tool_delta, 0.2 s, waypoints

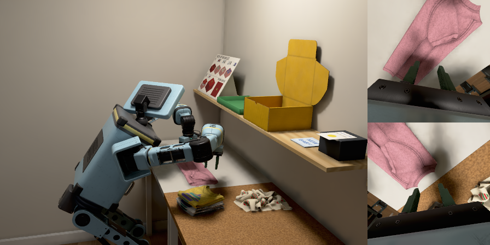R 160 721 1807, -5 100 0, 97 4 -24, 47. L 41 722 1994, 6 100 2, -73 6 -69, 47. Base. Camera 1636, 0 25 97, 100 -1 0

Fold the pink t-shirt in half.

R507509504501501517500 L511514501502500483500 B500500500
